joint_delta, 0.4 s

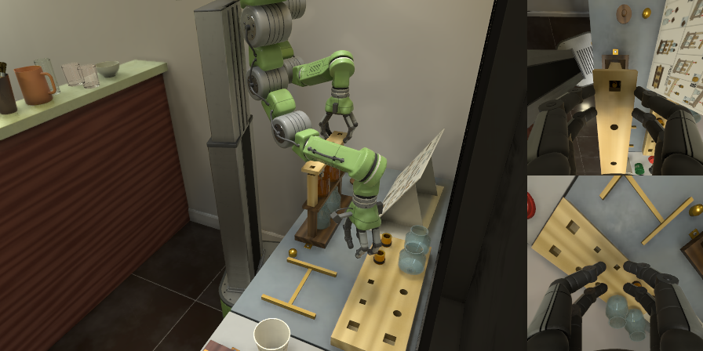R joints 46 -5 39 64 138 121 -26, 370 -502 152, 0 0 -100, -48 88 0, 24, tips 19 -20 146, 18 20 147, -18 20 146, -18 -20 147. L joints -48 -40 77 75 125 144 -27, 290 -47 271, -1 -3 -100, 95 -31 0, 52, tips 18 33 146, 18 -35 146, -18 -35 147, -18 34 146. Torso joints 831. Base. Camera 310 -1341 878, -20 84 -51, 98 19 -6

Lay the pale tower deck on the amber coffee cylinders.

Ri500500500m500500500r500500500 L502507474511518480514485t500477494i500534489m500534489r500467489 B500500500
